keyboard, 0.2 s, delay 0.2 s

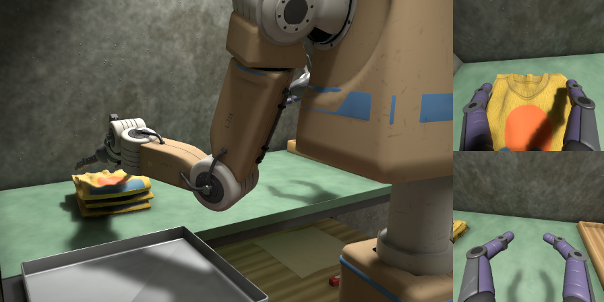R 145 137 1124, -54 44 72, 80 0 60, 50, tips 0 -33 146, 0 33 146. L -299 284 1007, -42 48 77, 88 0 47, 126, tips 0 74 146, 0 -73 147. Base. Camera 1175, 0 24 97, 100 -1 0

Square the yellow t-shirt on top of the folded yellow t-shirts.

R> x1 L> d3 r9 s12 k1
